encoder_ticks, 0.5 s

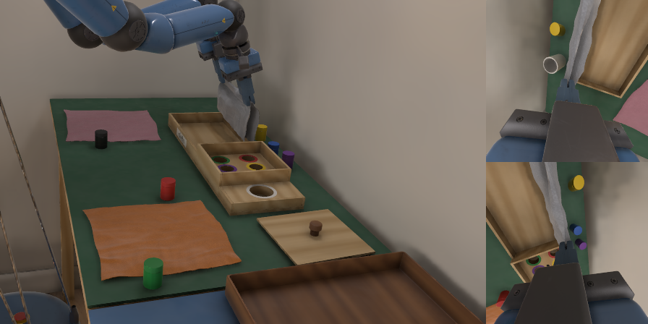R joints -31 44 54 -9 -80 -60, 666 95 153, 34 1 -94, 94 3 34, 2. L joints 9 27 83 2 -91 -97, 660 294 156, 34 1 -94, -94 -3 -34, 2. Torso joints 699. Base. Camera 163 -1177 563, 34 85 -39, 94 -33 11
1694,2544,2664,1940,1132,1361,2,2147,2357,2996,2076,1018,948,2,699,0,0,2048

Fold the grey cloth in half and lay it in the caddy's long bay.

1693,2542,2607,1937,1190,1372,2,2147,2344,2956,2076,1072,945,0,699,0,0,2048
